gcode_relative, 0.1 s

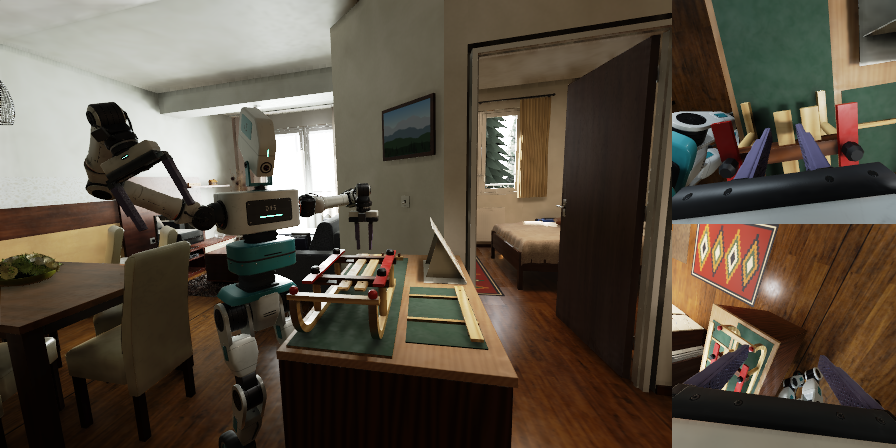R 407 -434 445, 26 32 -91, -60 -69 -42, 128. L 291 386 199, 0 0 -100, 84 55 0, 44. Base. Camera 1260 -610 504, -75 64 -14, 66 75 -5

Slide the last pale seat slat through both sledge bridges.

M100 (base) 0.0 0.0 -1.5
